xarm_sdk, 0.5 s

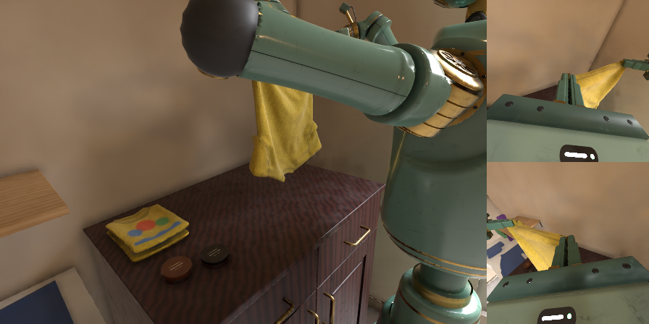R 487 -119 510, 77 61 -21, 62 -78 0, 4. L 489 134 511, 77 -60 -21, -61 -79 1, 3. Base. Camera -78 722 487, 69 -63 -35, -69 -72 -6
right.set_servo_cartesian([487.0, -118.9, 509.8, 179.0, -77.7, 39.3])
right.set_gripper_position(29)
left.set_servo_cartesian([489.3, 134.2, 511.2, 177.6, -77.6, -35.4])
left.set_gripper_position(22)
base.move(0.0, 0.0, 0.0)

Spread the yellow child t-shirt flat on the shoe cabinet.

right.set_servo_cartesian([486.9, -115.6, 510.1, 178.4, -77.7, 39.9])
right.set_gripper_position(21)
left.set_servo_cartesian([489.2, 137.7, 510.9, 177.4, -77.7, -35.2])
left.set_gripper_position(14)
base.move(0.0, 55.6, 0.0)
